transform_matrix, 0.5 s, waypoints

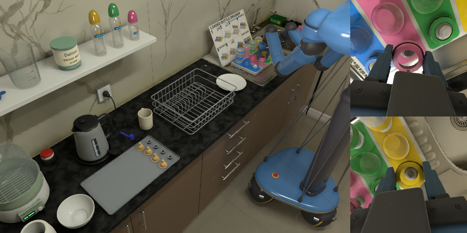R 638 -208 86, 48 -4 -88, -9 -100 0, 49. L 594 -55 75, 19 -8 -98, -42 -91 0, 55. Base. Camera -665 1427 1152, 64 -39 -66, -52 -85 -1
right matrix: 0.875 -0.085 0.477 0.638 -0.075 -0.996 -0.040 -0.208 0.479 -0.001 -0.878 0.086; gripper: 0.049
left matrix: 0.888 -0.420 0.185 0.594 -0.412 -0.907 -0.082 -0.055 0.203 -0.003 -0.979 0.075; gripper: 0.055
base: 0.000 0.000 0.000

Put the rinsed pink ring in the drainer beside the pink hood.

right matrix: 0.875 -0.085 0.477 0.638 -0.075 -0.996 -0.040 -0.209 0.479 -0.001 -0.878 0.062; gripper: 0.038
left matrix: 0.888 -0.420 0.185 0.595 -0.412 -0.907 -0.082 -0.055 0.202 -0.003 -0.979 0.051; gripper: 0.044
